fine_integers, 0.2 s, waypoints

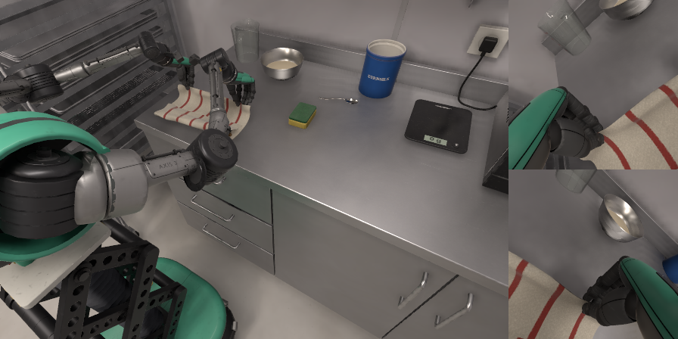R 647 -69 298, -2 -1 -100, 100 -1 -2, 0, tips 15 37 126, 21 51 126, 4 50 127, -13 47 121, -28 49 109. L 642 158 298, -1 0 -100, -100 0 1, 0, tips 15 -37 125, 20 -51 126, 4 -49 126, -12 -47 121, -28 -49 109. Base. Camera -8 -597 885, 53 40 -75, 54 -84 -7
64714,-6925,29845,-22263,-22063,268,0,1487,3688,12559,2070,5084,12578,376,4969,12712,-1289,4738,12140,-2804,4920,10899,64152,15788,29803,22168,-22150,-67,0,1456,-3695,12513,1965,-5148,12581,406,-4912,12649,-1233,-4706,12139,-2785,-4898,10918,0,0,0

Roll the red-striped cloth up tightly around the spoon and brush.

64069,-6921,30400,-22348,-22152,79,0,1709,5941,11742,1977,3993,12187,464,4117,12293,-1289,4731,12141,-2794,4917,10899,63557,15795,30457,22252,-22236,120,0,1713,-5798,11750,1948,-3968,12107,467,-4189,12273,-1232,-4698,12139,-2781,-4952,10914,-2,-2,-1
